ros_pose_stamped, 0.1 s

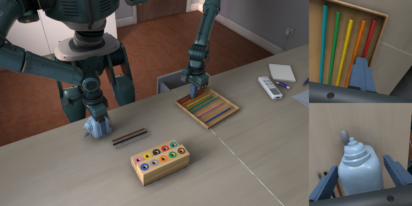R 386 -78 44, -1 -1 -100, -99 -17 1, 84. L 349 358 22, 0 1 -100, -97 -24 0, 0. Base. Camera 1124 -171 762, -70 31 -65, 40 92 0
right_pose: {position: {x: 0.3860, y: -0.0783, z: 0.0440}, orientation: {x: 0.764, y: -0.645, z: -0.001, w: 0.005}}
right_gripper: {position: 0.0838}
left_pose: {position: {x: 0.3491, y: 0.3581, z: 0.0223}, orientation: {x: -0.788, y: 0.615, z: 0.005, w: 0.003}}
left_gripper: {position: 0.0000}
base: {forward: 0.0000, left: 0.0000, turn_left: 0.000}

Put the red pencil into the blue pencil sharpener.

right_pose: {position: {x: 0.3861, y: -0.0783, z: 0.0437}, orientation: {x: 0.764, y: -0.646, z: -0.001, w: 0.005}}
left_pose: {position: {x: 0.3499, y: 0.3586, z: 0.0213}, orientation: {x: -0.788, y: 0.615, z: 0.004, w: 0.003}}
base: {forward: -0.0002, left: 0.0000, turn_left: 0.000}
